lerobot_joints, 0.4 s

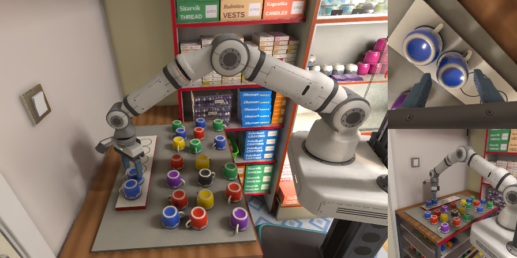R joints -12 58 65 0 56 -51, 733 147 889, 0 0 -100, 89 -46 0, 64. Torso joints 539. Base. Camera 366 706 1441, 20 -83 -53, -98 -21 -4
{"j1.pos": -12.2, "j2.pos": 58.3, "j3.pos": 65.5, "j4.pos": 0.2, "j5.pos": 56.3, "j6.pos": -50.7, "grip.pos": 58, "t1.pos": 538.8, "forward.pos": 0.0, "left.pos": 0.0, "turn_left.pos": 0.0}

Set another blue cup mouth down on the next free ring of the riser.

{"j1.pos": -15.6, "j2.pos": 51.5, "j3.pos": 74.5, "j4.pos": 0.2, "j5.pos": 53.9, "j6.pos": -54.5, "grip.pos": 62, "t1.pos": 538.7, "forward.pos": 0.2, "left.pos": 0.0, "turn_left.pos": 0.0}
